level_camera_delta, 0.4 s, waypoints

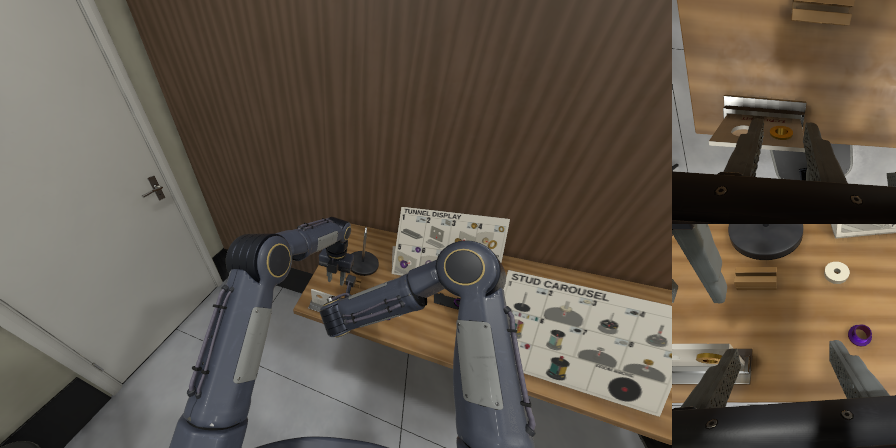R 56 661 453, 24 71 66, 96 -6 -28, 80. L 0 642 539, -1 100 -4, 94 0 -34, 36. Base. Camera 773, 0 59 81, 100 0 0

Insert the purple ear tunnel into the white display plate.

R598511518446507524500 L500500500 B500500500
